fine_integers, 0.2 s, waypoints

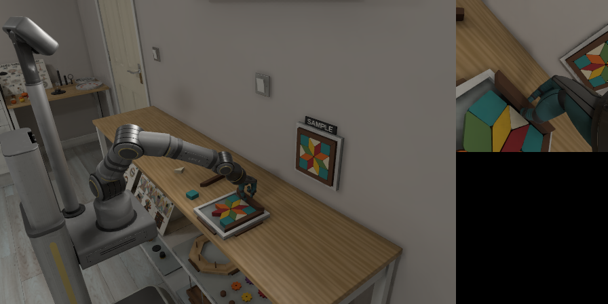R 495 -246 44, 1 0 -100, 100 -2 1, 7, tips 14 25 104, 13 53 105, 5 38 53. Base. Camera -152 -1101 764, 50 75 -44, 82 -57 -5
49486,-24595,4357,22376,21988,153,722,1358,2543,10421,1328,5280,10526,505,3771,5296,0,0,0

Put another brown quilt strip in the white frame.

48983,-24574,3988,22338,21994,155,0,1457,3342,10214,1403,4570,10307,503,3774,5289,0,17,-1
